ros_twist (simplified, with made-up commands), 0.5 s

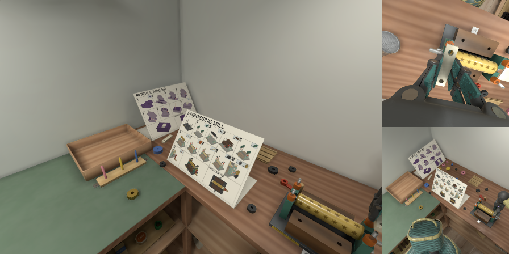R 640 -230 184, 0 4 -100, 20 98 4, 22. Base. Camera 127 49 599, 74 48 -47, 55 -84 0

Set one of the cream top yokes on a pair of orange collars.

twist: {linear: {x: -0.014, y: 0.004, z: -0.015}, angular: {x: -0.04, y: 0.01, z: 0.00}}
gripper: {position: 0.010}
cmd_vel: {linear: {x: 0.000, y: 0.000}, angular: {z: 0.000}}
